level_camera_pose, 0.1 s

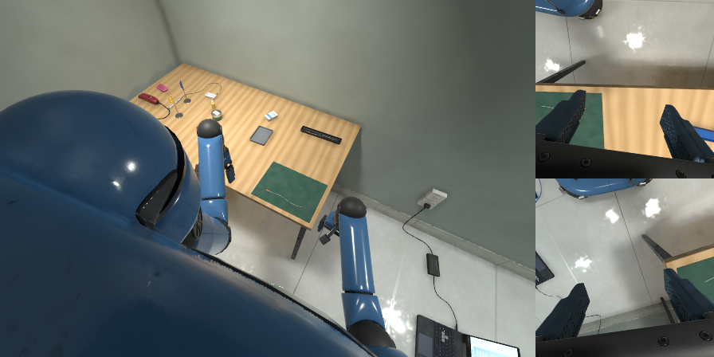R 241 814 286, 0 100 0, -78 0 62, 94. L -180 728 514, 0 100 0, -78 0 62, 94. Base. Camera 958, 0 83 55, 100 0 0
R560704322500600500422500562094 L455682379500600500422500562094 B500500500

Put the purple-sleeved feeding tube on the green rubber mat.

B524483532
